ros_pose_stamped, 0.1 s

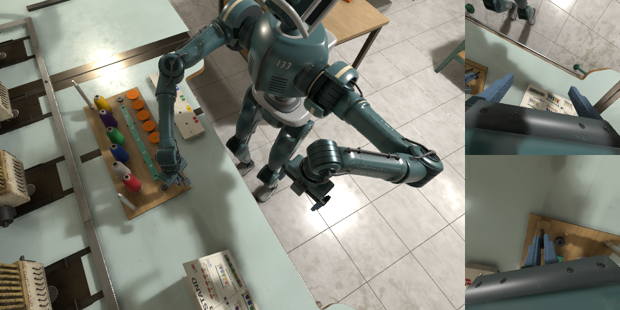R 554 -19 87, 0 -1 -100, 97 26 0, 8. L 362 359 385, 0 0 -100, 0 100 0, 110. Base. Camera 673 399 1068, -33 -32 -89, -74 68 3
right_pose: {position: {x: 0.5541, y: -0.0186, z: 0.0868}, orientation: {x: 0.608, y: 0.794, z: -0.001, w: 0.003}}
right_gripper: {position: 0.0082}
left_pose: {position: {x: 0.3624, y: 0.3586, z: 0.3850}, orientation: {x: 0.000, y: -1.000, z: 0.001, w: 0.000}}
left_gripper: {position: 0.1100}
base: {forward: 0.0000, left: 0.0000, turn_left: 0.000}

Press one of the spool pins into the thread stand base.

right_pose: {position: {x: 0.5541, y: -0.0186, z: 0.1026}, orientation: {x: 0.608, y: 0.794, z: 0.000, w: 0.003}}
right_gripper: {position: 0.0000}
left_pose: {position: {x: 0.3624, y: 0.3586, z: 0.3851}, orientation: {x: 0.000, y: -1.000, z: 0.001, w: 0.000}}
base: {forward: -0.0001, left: 0.0000, turn_left: 0.000}
